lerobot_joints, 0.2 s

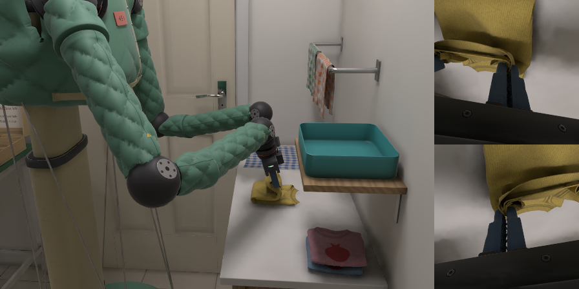R joints 35 34 -69 108 34 -74 60, 639 -38 860, 26 18 -95, -13 98 15, 4. L joints 4 14 -22 110 27 -86 15, 631 84 859, 22 -33 -92, 26 93 -27, 3. Torso joints 915. Base. Camera 585 -1347 1477, -10 93 -34, 99 10 -2
{"right_j1.pos": 34.6, "right_j2.pos": 34.2, "right_j3.pos": -68.7, "right_j4.pos": 108.4, "right_j5.pos": 34.3, "right_j6.pos": -74.1, "right_j7.pos": 60.1, "right_grip.pos": 3, "left_j1.pos": 3.6, "left_j2.pos": 14.4, "left_j3.pos": -22.2, "left_j4.pos": 110.0, "left_j5.pos": 26.5, "left_j6.pos": -86.2, "left_j7.pos": 14.5, "left_grip.pos": 3, "t1.pos": 914.7, "forward.pos": 0.0, "left.pos": 0.0, "turn_left.pos": 0.0}

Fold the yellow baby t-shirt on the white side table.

{"right_j1.pos": 35.1, "right_j2.pos": 33.7, "right_j3.pos": -69.2, "right_j4.pos": 106.1, "right_j5.pos": 35.6, "right_j6.pos": -72.9, "right_j7.pos": 59.2, "right_grip.pos": 1, "left_j1.pos": 4.2, "left_j2.pos": 14.0, "left_j3.pos": -22.2, "left_j4.pos": 107.7, "left_j5.pos": 26.9, "left_j6.pos": -85.3, "left_j7.pos": 13.9, "left_grip.pos": 1, "t1.pos": 914.3, "forward.pos": 0.0, "left.pos": -0.1, "turn_left.pos": 0.0}
